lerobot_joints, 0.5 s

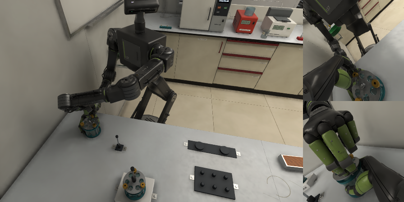R joints 14 8 -40 94 -4 -23 90, 515 85 37, 30 88 -36, 95 -28 12, 72, tips 15 10 125, 21 103 125, 4 91 126, -12 93 122, -27 93 108. L joints 89 13 -101 55 129 -95 -116, 485 60 101, 1 -1 -100, 91 41 1, 10, tips 15 -34 124, 24 -59 125, 5 -59 125, -10 -43 56, -22 -42 51. Torso joints 450. Base. Camera 726 740 824, -54 -49 -69, -68 73 1
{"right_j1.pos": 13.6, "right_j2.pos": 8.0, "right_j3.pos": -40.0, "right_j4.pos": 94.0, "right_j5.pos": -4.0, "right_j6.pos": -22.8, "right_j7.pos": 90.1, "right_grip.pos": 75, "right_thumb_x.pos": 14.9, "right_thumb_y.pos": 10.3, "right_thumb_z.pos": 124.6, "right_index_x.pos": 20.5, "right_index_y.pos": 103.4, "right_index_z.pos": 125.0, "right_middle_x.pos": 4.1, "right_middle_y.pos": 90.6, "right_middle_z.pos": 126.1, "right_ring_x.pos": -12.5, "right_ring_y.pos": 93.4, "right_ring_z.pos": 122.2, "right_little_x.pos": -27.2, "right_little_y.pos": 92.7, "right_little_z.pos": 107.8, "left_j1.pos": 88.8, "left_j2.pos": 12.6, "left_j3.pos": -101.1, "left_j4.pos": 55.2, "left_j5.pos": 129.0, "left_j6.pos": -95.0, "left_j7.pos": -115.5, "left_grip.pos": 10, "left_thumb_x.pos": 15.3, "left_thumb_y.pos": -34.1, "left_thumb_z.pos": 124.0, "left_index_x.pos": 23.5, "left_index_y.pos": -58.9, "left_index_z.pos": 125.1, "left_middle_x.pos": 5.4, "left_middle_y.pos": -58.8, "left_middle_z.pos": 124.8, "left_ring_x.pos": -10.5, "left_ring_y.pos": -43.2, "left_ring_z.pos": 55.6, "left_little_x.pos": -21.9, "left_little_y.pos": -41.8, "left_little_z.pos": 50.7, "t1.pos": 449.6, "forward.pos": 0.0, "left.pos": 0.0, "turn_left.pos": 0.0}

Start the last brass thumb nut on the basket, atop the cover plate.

{"right_j1.pos": 13.2, "right_j2.pos": 7.5, "right_j3.pos": -39.8, "right_j4.pos": 93.2, "right_j5.pos": -4.7, "right_j6.pos": -22.0, "right_j7.pos": 89.9, "right_grip.pos": 59, "right_thumb_x.pos": 14.8, "right_thumb_y.pos": 35.3, "right_thumb_z.pos": 121.7, "right_index_x.pos": 22.2, "right_index_y.pos": 91.8, "right_index_z.pos": 128.3, "right_middle_x.pos": 3.0, "right_middle_y.pos": 81.2, "right_middle_z.pos": 124.4, "right_ring_x.pos": -12.0, "right_ring_y.pos": 90.4, "right_ring_z.pos": 122.3, "right_little_x.pos": -27.1, "right_little_y.pos": 92.8, "right_little_z.pos": 107.7, "left_j1.pos": 90.4, "left_j2.pos": -0.8, "left_j3.pos": -107.2, "left_j4.pos": 49.5, "left_j5.pos": 113.0, "left_j6.pos": -112.2, "left_j7.pos": -161.2, "left_grip.pos": 0, "left_thumb_x.pos": 15.2, "left_thumb_y.pos": -46.8, "left_thumb_z.pos": 120.0, "left_index_x.pos": 22.1, "left_index_y.pos": -51.7, "left_index_z.pos": 122.8, "left_middle_x.pos": 5.5, "left_middle_y.pos": -56.4, "left_middle_z.pos": 124.0, "left_ring_x.pos": -10.3, "left_ring_y.pos": -43.1, "left_ring_z.pos": 55.5, "left_little_x.pos": -21.5, "left_little_y.pos": -41.7, "left_little_z.pos": 50.7, "t1.pos": 454.0, "forward.pos": -0.1, "left.pos": 0.1, "turn_left.pos": 0.0}
